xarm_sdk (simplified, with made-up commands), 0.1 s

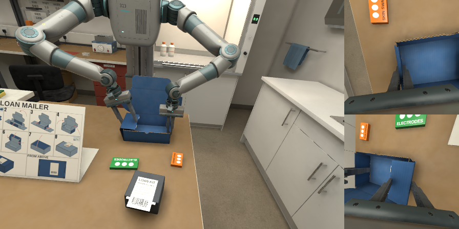R 465 23 858, 0 35 -94, 0 -94 -35, 67. L 467 252 804, 0 0 -100, 0 -100 0, 8. Base. Camera 1228 205 1388, -85 6 -52, 1 100 9
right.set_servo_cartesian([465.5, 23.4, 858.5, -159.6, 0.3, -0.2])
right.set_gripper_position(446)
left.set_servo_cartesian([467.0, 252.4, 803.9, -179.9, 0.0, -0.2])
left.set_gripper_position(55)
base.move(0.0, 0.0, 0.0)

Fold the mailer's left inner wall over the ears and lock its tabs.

right.set_servo_cartesian([466.4, 26.3, 843.2, -170.1, 0.1, -0.2])
right.set_gripper_position(300)
left.set_servo_cartesian([467.4, 252.2, 796.9, -179.9, 0.2, -0.3])
left.set_gripper_position(30)
base.move(0.1, 0.1, 0.0)
